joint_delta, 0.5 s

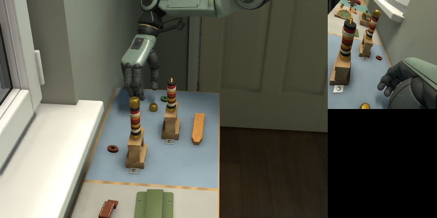R joints 9 37 40 38 -87 -89, 632 38 67, -19 5 -98, 21 98 1, 51, tips 19 20 149, 31 92 150, 8 89 150, -13 48 80. Torso joints 772. Camera 33 1152 813, 37 -76 -54, -90 -43 0

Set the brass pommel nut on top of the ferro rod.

R498466534494554392484t500509499i500490499m500494499r500500499
